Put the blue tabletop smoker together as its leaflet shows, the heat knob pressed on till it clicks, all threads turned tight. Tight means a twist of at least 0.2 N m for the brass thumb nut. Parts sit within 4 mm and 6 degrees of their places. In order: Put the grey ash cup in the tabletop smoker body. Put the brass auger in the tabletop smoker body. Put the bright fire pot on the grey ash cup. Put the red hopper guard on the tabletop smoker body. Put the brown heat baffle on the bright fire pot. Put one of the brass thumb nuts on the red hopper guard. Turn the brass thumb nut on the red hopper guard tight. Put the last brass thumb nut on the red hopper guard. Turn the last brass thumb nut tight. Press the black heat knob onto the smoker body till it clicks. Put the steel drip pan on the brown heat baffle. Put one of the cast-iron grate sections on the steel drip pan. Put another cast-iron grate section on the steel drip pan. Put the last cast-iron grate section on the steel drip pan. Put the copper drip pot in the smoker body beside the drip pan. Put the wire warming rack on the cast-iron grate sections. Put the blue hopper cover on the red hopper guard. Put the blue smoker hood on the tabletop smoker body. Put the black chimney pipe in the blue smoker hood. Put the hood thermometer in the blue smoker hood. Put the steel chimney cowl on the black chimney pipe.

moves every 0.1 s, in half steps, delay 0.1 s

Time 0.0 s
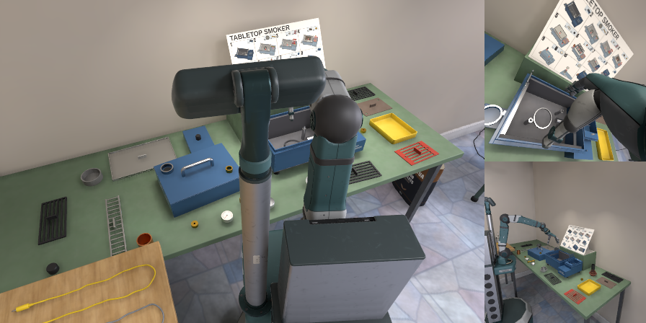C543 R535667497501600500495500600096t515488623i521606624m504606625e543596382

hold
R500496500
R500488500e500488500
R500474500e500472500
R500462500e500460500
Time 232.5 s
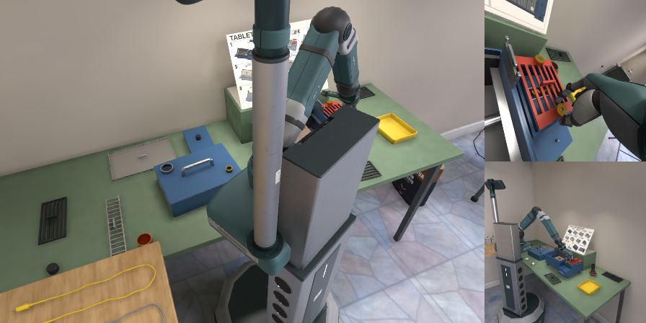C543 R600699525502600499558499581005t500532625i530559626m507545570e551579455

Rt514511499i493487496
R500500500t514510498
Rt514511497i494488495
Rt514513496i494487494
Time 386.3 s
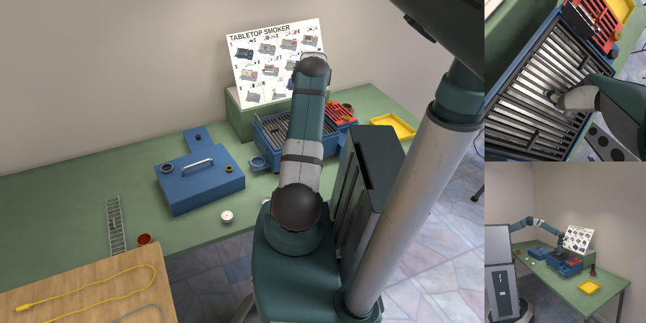C543 R544698510439575473576565508000t560548614i521548622m505541612e540602438

R499452498t496497503
R499442502t494495504
R499446504t494494504
R499468504t496496503
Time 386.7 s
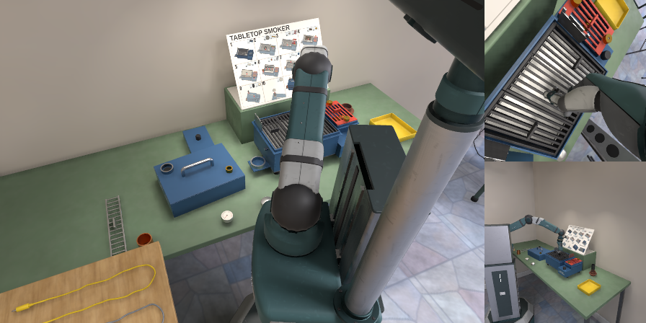C543 R544689509439575474576565508000t556546616i521547621m505541612e539598436

R500488500t498497501
hold
R500500500t499499500
Rt487495504i503515504m500517511
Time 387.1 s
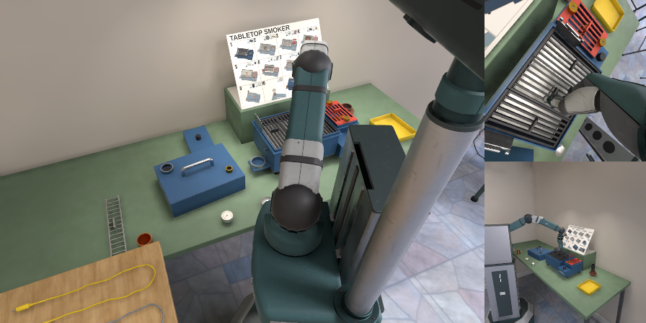C543 R544685510439575473576565508000t552542619i521547621m505541612e539597435

Rt464478505i503527504m501531512
Rt466466505i502532504m501539511
Rt479467503i501538501m502536505
Rt491465499i500534499m501535502
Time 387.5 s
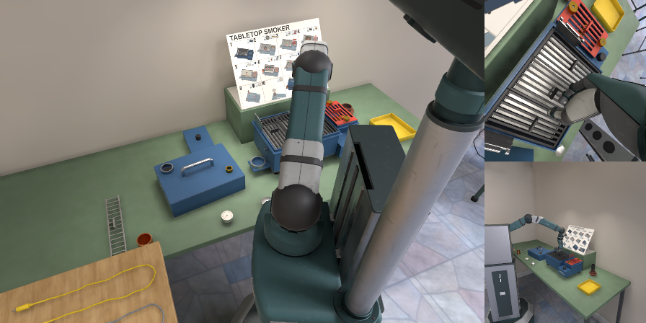C543 R544685510439575473576565508031t524524625i524571626m505569624e539597436

hold
Rm500516499
Rt499494498i500503499
hold
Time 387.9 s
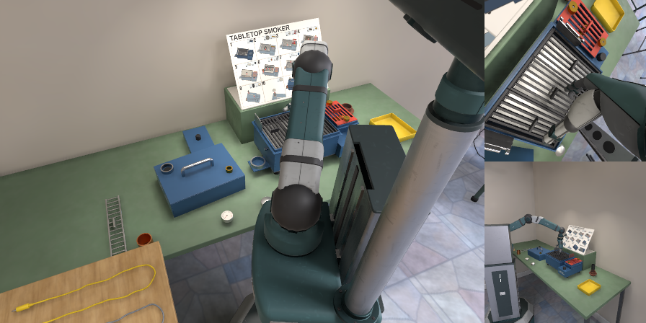C543 R544685510439575473576565508096t516491624i524605625m506603626e539597436

hold
hold
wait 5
R492478492502496499500t500511502i500492501m500494500
R478458481504490501500t500517502i500485501m500488500
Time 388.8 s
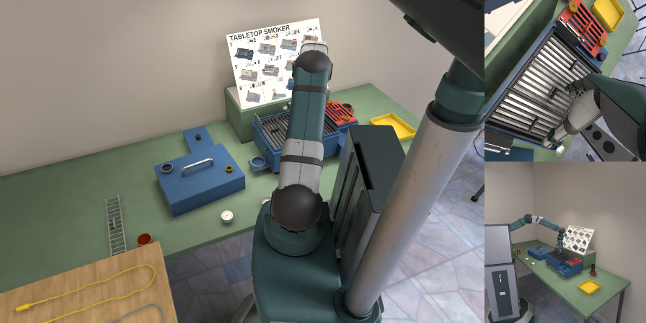C543 R544685510439575473576565508096t515488623i524606624m506606625e539595435

R456464464508480500500t500516501i500486501m500488500
R438484452511470501500t500511500i500489500m500488500
R430500444511466501500t500503500i500495500m500494500
R429508442513464501500t500503500i500496500m500495500
